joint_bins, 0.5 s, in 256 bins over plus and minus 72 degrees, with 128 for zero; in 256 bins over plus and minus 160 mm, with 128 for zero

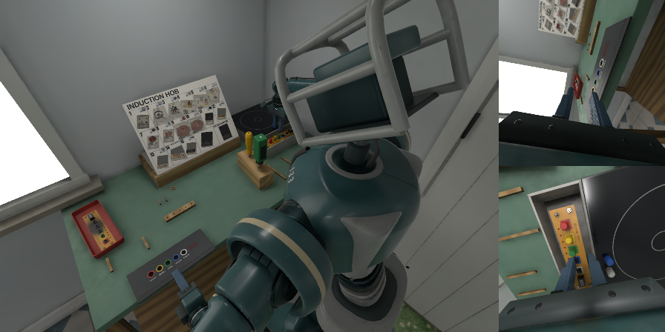R joints 90 62 -97 73 92 -82 -69, 511 -455 839, 1 1 -100, 99 -17 1, 24. L joints -12 88 -67 133 -83 -69 43, 301 304 808, 98 -16 -14, -14 3 -99, 30. Torso joints 314. Base. Camera -58 385 1488, 50 -55 -67, -76 -65 -3

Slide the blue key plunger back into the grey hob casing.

122 112 131 92 130 129 109 55 128 128 128 128 128 128 128 69 128 128 128 128
